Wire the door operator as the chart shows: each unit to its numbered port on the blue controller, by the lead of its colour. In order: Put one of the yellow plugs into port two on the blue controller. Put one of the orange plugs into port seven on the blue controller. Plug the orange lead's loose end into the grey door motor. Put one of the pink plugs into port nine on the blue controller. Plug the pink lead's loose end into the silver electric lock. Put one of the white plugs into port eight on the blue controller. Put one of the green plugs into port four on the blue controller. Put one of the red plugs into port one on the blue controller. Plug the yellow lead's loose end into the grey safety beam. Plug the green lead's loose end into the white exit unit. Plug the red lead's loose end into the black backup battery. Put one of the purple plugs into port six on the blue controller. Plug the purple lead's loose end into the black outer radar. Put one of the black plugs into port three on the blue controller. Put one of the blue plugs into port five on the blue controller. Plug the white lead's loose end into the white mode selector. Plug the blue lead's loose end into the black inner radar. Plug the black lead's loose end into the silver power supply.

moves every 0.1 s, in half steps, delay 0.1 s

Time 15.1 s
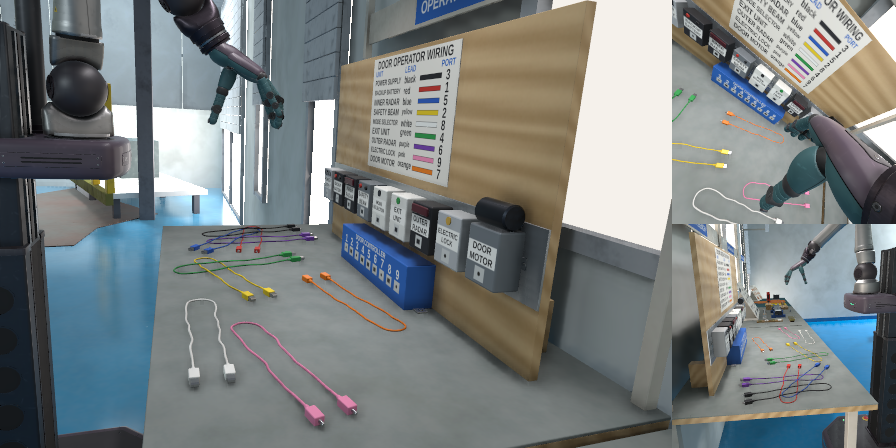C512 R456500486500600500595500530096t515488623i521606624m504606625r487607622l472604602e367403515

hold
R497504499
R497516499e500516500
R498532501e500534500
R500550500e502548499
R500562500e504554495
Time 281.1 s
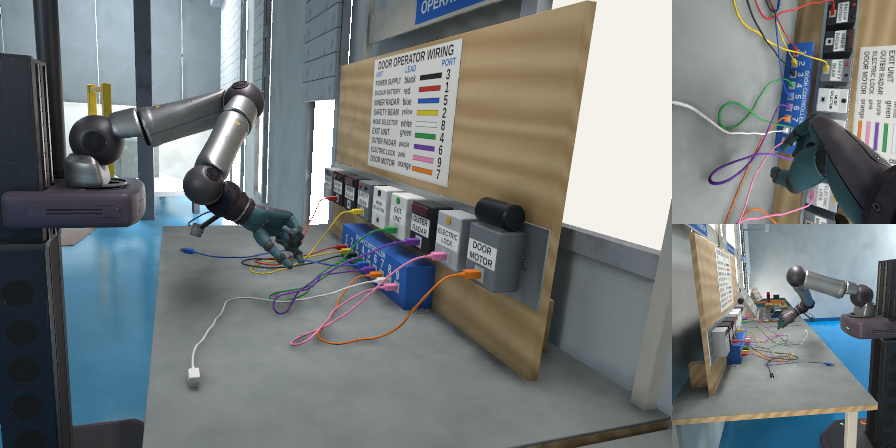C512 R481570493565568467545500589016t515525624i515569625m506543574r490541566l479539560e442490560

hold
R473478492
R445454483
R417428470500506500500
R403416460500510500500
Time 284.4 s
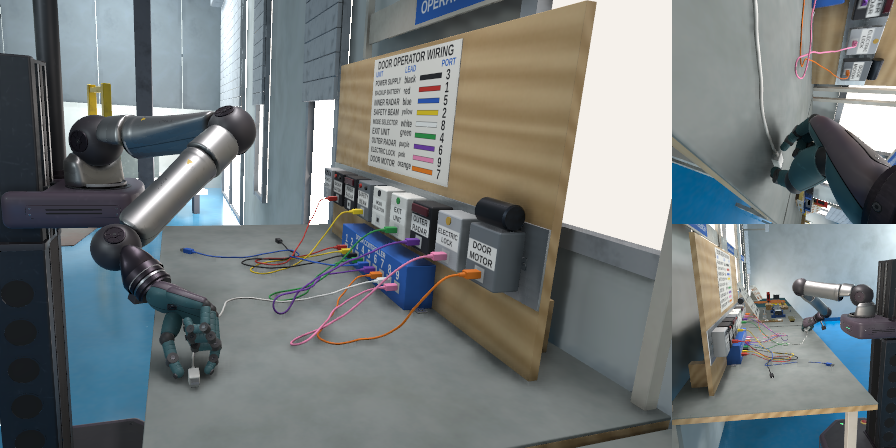C512 R450592418523569431595500532016t515525624i515569625m506543574r490541566l479539560e445506508

R498498501
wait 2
Rt500505500i500495500
hold
Rt500505500i501495500
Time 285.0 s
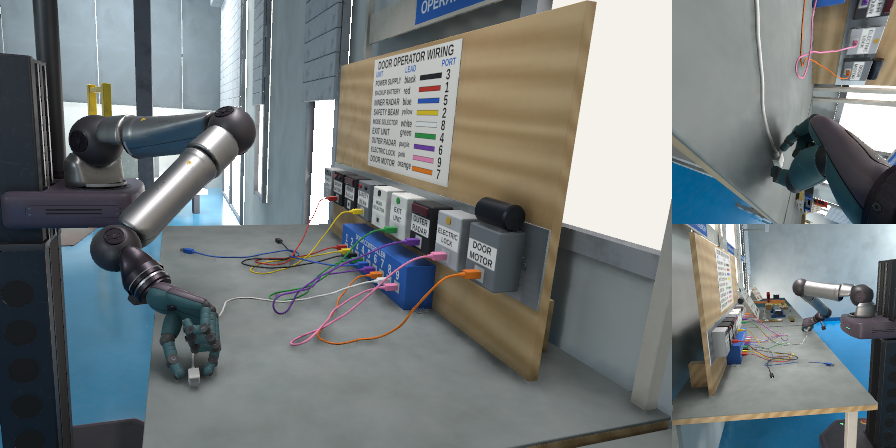C512 R450592418523568431595500532011t515529624i515565626m506543574r490541566l479539560e445506508

Rt500504500i501494500
Rt500504500
Rt500504500i500495500
Rt500501499i500498499
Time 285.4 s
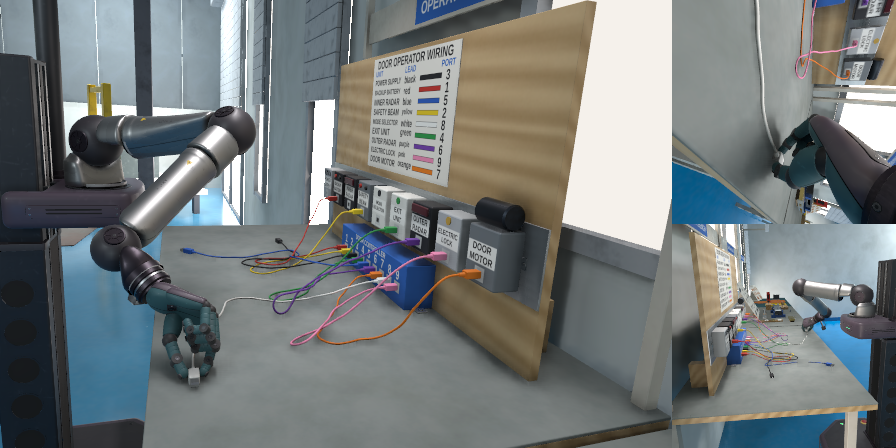C512 R450592418523568431595500532005t515532625i516561626m506544574r490541566l479539560e445506508

Rt500507498i501492497m500500499r500500498l500500499
Rt501513496i502486495m500500497r500500497l501500497
Rt502517494i503484494r500500497
Rm500500497r500500497l501501497
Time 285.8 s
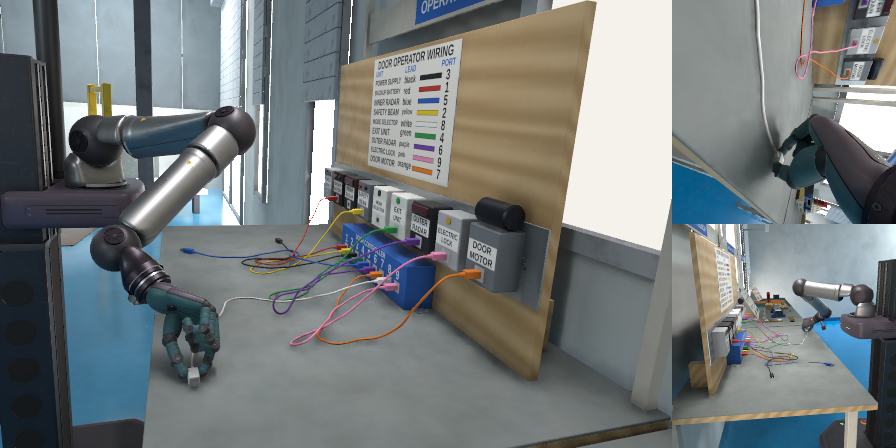C512 R450592418523568431595500532004t515533624i516559625m506544572r490541564l479539557e445506508

Rt502517494m500500497r500500497l501501497
Ri502484494m500500497r500500497
Rm500500497r500500497l500500498
hold
Rm500500497r500501497l500500498
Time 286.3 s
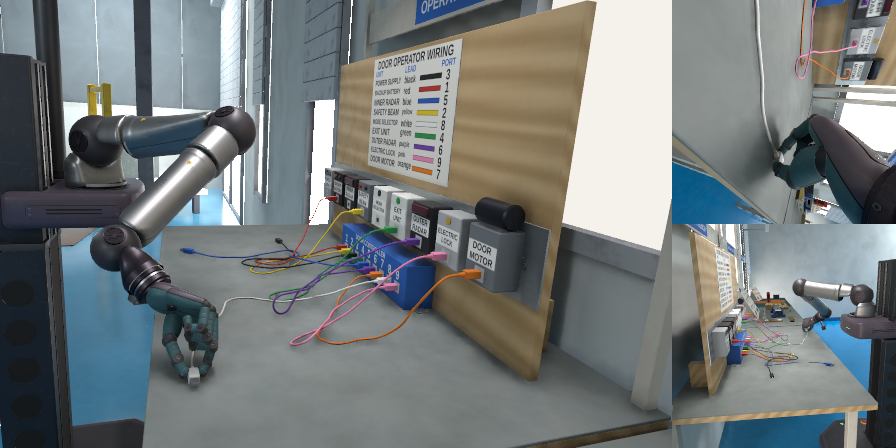C512 R450592418523568431595500532003t515533624i516559625m506544568r490540560l479540554e445506508

hold
Rm500500497l500501498
R497482504499498498500m500500497r499501498
R498454508499494498500
R501420522500484500500
